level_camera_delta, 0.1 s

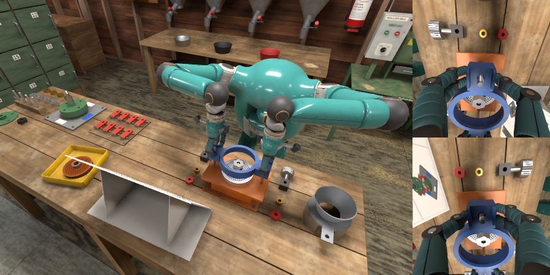R 29 559 575, -1 100 1, 44 -1 90, 42, tips 0 -29 145, 12 30 146, -12 30 146. L 199 560 492, 0 100 0, -44 0 -90, 42, tips 0 29 145, 12 -30 146, -12 -30 146. Base. Camera 726, 0 66 76, 100 1 0

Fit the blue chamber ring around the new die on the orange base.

R500527500500500500485t500529489i500475492m500475492 L499526499500500500485t500471489i500525492m500525492 B500500500
